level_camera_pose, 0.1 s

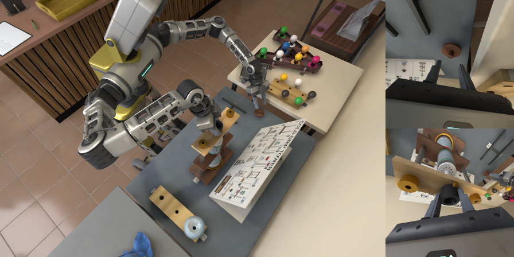R 72 650 372, 43 90 -1, 2 0 100, 40. L 348 937 673, 29 82 -50, 87 0 50, 41. Base. Camera 1729, -2 87 49, 100 2 0
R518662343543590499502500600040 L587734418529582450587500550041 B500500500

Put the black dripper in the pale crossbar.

R518663343542591499502500600055
